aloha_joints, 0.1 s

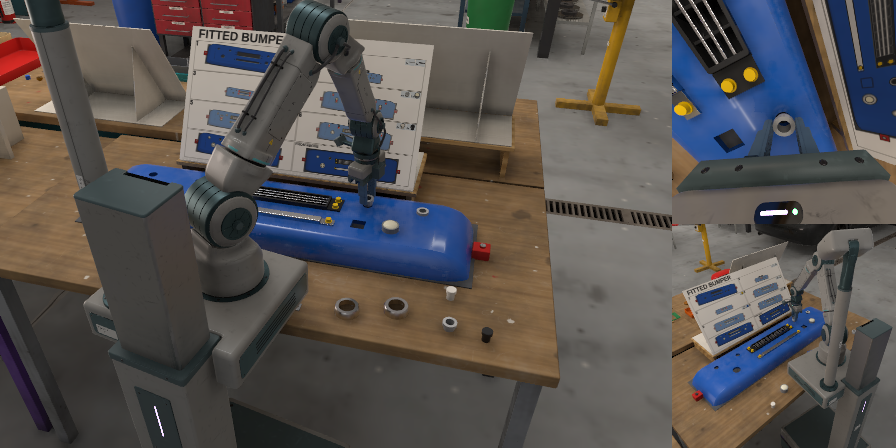R joints 25 36 13 112 -16 28 -80, 536 -123 96, 10 -2 -100, 98 -18 10, 31. Torso joints 578. Base. Camera -656 -560 890, 75 33 -57, 41 -91 0
[0.444, 0.627, 0.235, 1.961, -0.281, 0.485, -1.401, 0.28, 0.578, 0.000, 0.000, 0.000]

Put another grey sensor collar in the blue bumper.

[0.441, 0.635, 0.231, 1.962, -0.284, 0.474, -1.397, 0.00, 0.578, 0.000, 0.000, 0.000]
